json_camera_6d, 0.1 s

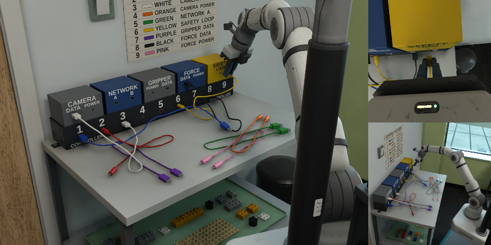R 161 -182 1497, -25 68 69, 78 -28 56, 11. Camera 574, -2 -91 -42
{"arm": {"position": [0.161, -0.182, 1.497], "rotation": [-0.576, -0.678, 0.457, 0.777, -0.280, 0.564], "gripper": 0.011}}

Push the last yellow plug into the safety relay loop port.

{"arm": {"position": [0.157, -0.183, 1.501], "rotation": [-0.576, -0.679, 0.456, 0.776, -0.280, 0.565], "gripper": 0.000}}
